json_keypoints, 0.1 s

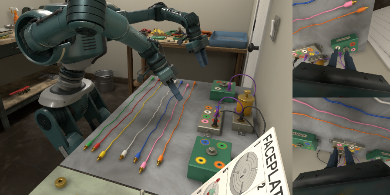R 494 -56 120, 55 7 -83, -44 88 -21, 21. L 538 261 158, 40 1 -92, 44 88 20, 21. Base. Camera 657 -809 484, -33 84 -44, 93 36 0
{"right": {"points": [427.5, -65.3, 219.8, 502.5, -74.3, 124.3, 484.6, -38.4, 115.7]}, "left": {"points": [489.8, 260.1, 268.3, 546.9, 279.0, 162.4, 529.1, 242.9, 154.3]}, "base": [0.0, 0.0, 0.000]}

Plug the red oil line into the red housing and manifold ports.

{"right": {"points": [411.1, -84.1, 225.4, 471.8, -104.6, 121.8, 448.4, -73.1, 110.0]}, "left": {"points": [465.1, 257.2, 262.5, 509.6, 287.1, 153.2, 485.6, 255.5, 142.5]}, "base": [0.2, 0.0, 0.000]}
